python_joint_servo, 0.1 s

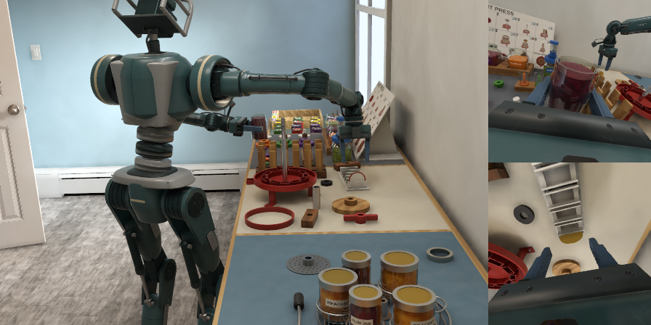R joints 88 77 -108 77 -93 82 -29, 378 -575 106, -20 -11 -97, 50 -86 0, 72. L joints 58 20 -88 81 5 14 -125, 501 -134 165, 25 -96 -9, -97 -25 0, 65. Torso joints 463. Base. Camera -1540 -1241 699, 83 48 -28, 49 -87 -5
right.servo_j([1.534, 1.349, -1.884, 1.348, -1.617, 1.429, -0.513])
right.gripper.move(0.072)
left.servo_j([1.018, 0.356, -1.537, 1.416, 0.094, 0.247, -2.188])
left.gripper.move(0.065)
torso.move(0.463)
base.move(0.000, 0.000, 0.000)

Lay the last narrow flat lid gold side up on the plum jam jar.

right.servo_j([1.520, 1.339, -1.890, 1.318, -1.622, 1.435, -0.507])
left.servo_j([1.018, 0.357, -1.536, 1.418, 0.094, 0.247, -2.189])
left.gripper.move(0.055)
